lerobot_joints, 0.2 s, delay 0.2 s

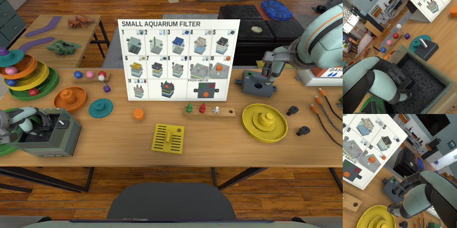R joints 90 89 -79 136 92 -92 115, 429 -266 231, 1 0 -100, 97 -26 1, 24, tips 12 21 104, 20 57 105, 5 58 105. L joints 54 117 -85 135 57 -29 67, 337 407 99, -5 -2 -100, -100 5 5, 20, tips 13 -21 105, 21 -54 105, 7 -54 104. Torso joints 354. Base. Head 0 54. Camera 105 1 543, 54 0 -84, 0 -100 0
{"right_j1.pos": 90.2, "right_j2.pos": 89.4, "right_j3.pos": -79.0, "right_j4.pos": 136.3, "right_j5.pos": 92.2, "right_j6.pos": -91.6, "right_j7.pos": 114.8, "right_grip.pos": 30, "right_thumb_x.pos": 12.4, "right_thumb_y.pos": 20.7, "right_thumb_z.pos": 104.5, "right_index_x.pos": 19.7, "right_index_y.pos": 57.4, "right_index_z.pos": 105.2, "right_middle_x.pos": 5.5, "right_middle_y.pos": 57.8, "right_middle_z.pos": 105.0, "left_j1.pos": 53.7, "left_j2.pos": 117.5, "left_j3.pos": -85.0, "left_j4.pos": 134.9, "left_j5.pos": 56.7, "left_j6.pos": -29.2, "left_j7.pos": 67.0, "left_grip.pos": 25, "left_thumb_x.pos": 13.3, "left_thumb_y.pos": -21.4, "left_thumb_z.pos": 104.8, "left_index_x.pos": 20.8, "left_index_y.pos": -54.1, "left_index_z.pos": 104.9, "left_middle_x.pos": 6.8, "left_middle_y.pos": -53.8, "left_middle_z.pos": 104.4, "t1.pos": 353.6, "forward.pos": 0.0, "left.pos": 0.0, "turn_left.pos": 0.0, "pan.pos": 0.1, "tilt.pos": 54.5}

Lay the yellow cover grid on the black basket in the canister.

{"right_j1.pos": 90.2, "right_j2.pos": 89.5, "right_j3.pos": -79.0, "right_j4.pos": 136.4, "right_j5.pos": 92.2, "right_j6.pos": -91.6, "right_j7.pos": 114.8, "right_grip.pos": 30, "right_thumb_x.pos": 12.6, "right_thumb_y.pos": 21.1, "right_thumb_z.pos": 104.5, "right_index_x.pos": 19.6, "right_index_y.pos": 57.5, "right_index_z.pos": 105.1, "right_middle_x.pos": 5.5, "right_middle_y.pos": 57.8, "right_middle_z.pos": 105.0, "left_j1.pos": 54.5, "left_j2.pos": 119.5, "left_j3.pos": -83.6, "left_j4.pos": 135.8, "left_j5.pos": 62.3, "left_j6.pos": -29.8, "left_j7.pos": 62.9, "left_grip.pos": 31, "left_thumb_x.pos": 12.3, "left_thumb_y.pos": -20.2, "left_thumb_z.pos": 104.8, "left_index_x.pos": 20.4, "left_index_y.pos": -57.1, "left_index_z.pos": 104.9, "left_middle_x.pos": 5.8, "left_middle_y.pos": -57.8, "left_middle_z.pos": 105.5, "t1.pos": 353.6, "forward.pos": 0.0, "left.pos": 0.1, "turn_left.pos": 0.0, "pan.pos": -0.1, "tilt.pos": 54.4}
